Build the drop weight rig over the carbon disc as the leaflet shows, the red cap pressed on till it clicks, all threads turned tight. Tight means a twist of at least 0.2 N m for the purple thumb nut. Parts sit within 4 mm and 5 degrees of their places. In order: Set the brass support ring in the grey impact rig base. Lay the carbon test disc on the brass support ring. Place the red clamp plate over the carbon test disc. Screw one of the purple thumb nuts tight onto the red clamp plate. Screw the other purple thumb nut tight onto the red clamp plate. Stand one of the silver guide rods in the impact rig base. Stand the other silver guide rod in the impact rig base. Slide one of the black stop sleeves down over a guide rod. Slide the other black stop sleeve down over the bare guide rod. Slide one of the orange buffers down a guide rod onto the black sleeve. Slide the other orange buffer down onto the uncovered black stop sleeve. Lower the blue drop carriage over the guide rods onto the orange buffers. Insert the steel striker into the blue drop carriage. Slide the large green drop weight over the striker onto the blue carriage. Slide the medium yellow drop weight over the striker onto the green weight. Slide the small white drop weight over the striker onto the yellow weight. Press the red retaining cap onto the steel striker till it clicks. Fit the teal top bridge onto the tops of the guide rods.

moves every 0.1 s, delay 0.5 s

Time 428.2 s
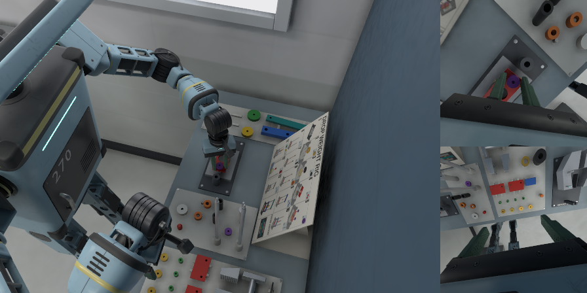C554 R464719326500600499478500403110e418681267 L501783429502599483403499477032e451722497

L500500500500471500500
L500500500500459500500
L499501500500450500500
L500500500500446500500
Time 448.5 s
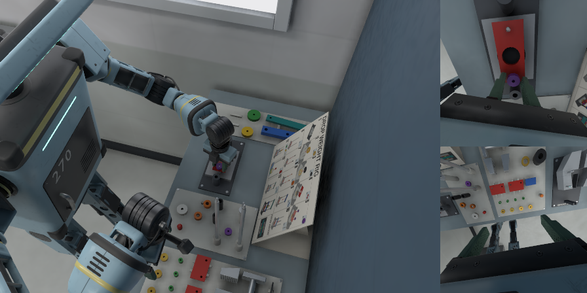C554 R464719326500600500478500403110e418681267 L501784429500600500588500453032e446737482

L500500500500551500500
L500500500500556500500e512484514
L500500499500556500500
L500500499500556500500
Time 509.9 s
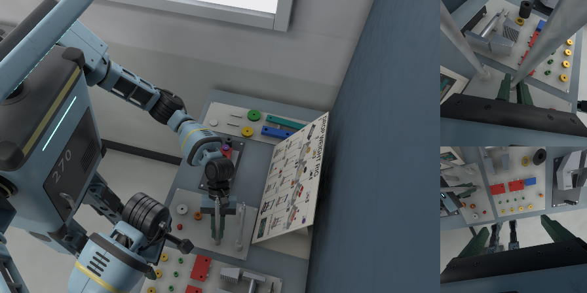C554 R464719326500600499478500403110e418681267 L499778360496572431400500505012e455734459

L501466502
L501470508500499500500e508489512
L500479516
L499485528500498500500
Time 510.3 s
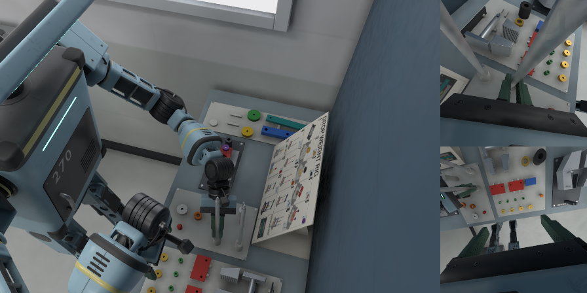C554 R464719326500600500478500403110e418681267 L499775360496572431400499505012e455734460

L499487540500497500500
L499487548499496500500
L498489551499496500500
L499494552500496501500
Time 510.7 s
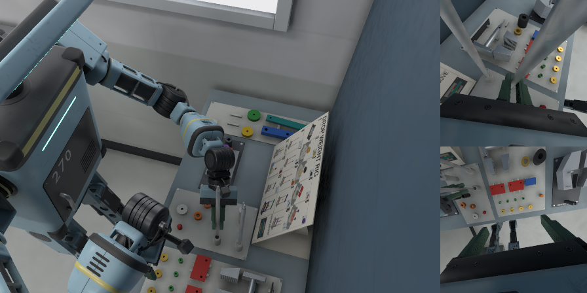C554 R464719326500600500478500403110e418681267 L499764362497572431400500503012e458730463

L499499553500496501500
L499505553500497500500
L500509551500497500500
L500510546
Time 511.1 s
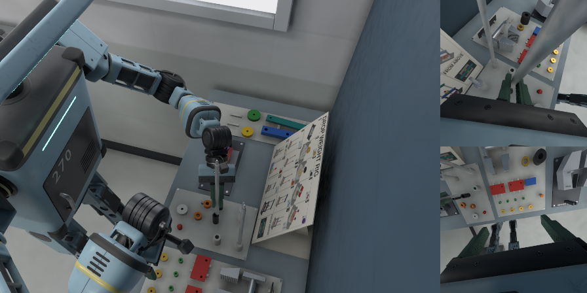C554 R464719326500600500478500403110e418681267 L499758380501572430400500498012e455729478

L500509538
L500510524
L500510512
L500507505
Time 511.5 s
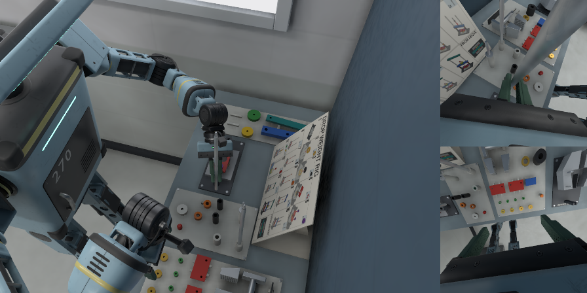C554 R464719326500600500478500403110e418681267 L498759402505572431400500493012e447726497

hold
hold
hold
hold
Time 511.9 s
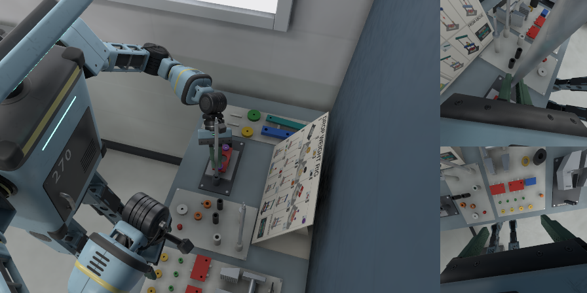C554 R464719326500600500478500403110e418681267 L498764416505572431400499492012e440723508

hold
L499501500
L499502500
L500504500
L500505500
L500506500
L500505500
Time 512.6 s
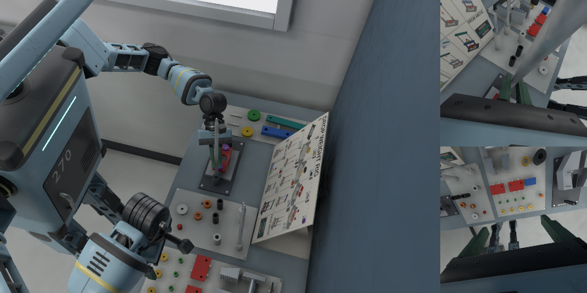C554 R464719326500600499478500403110e418681267 L498764417505572431400499492012e440723508

L500505500
L500505500
L500505501
L500505501
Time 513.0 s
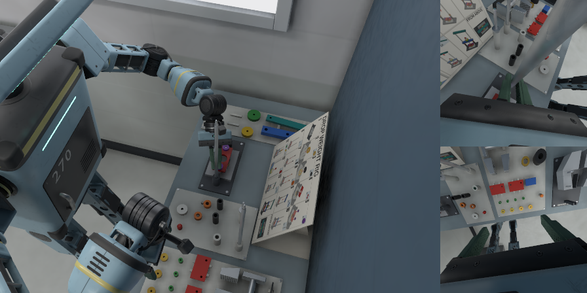C554 R464719326500600499478500403110e418681267 L498767417505572431400499492012e439724508

L500506500
L500506500
L500505500
L500505501
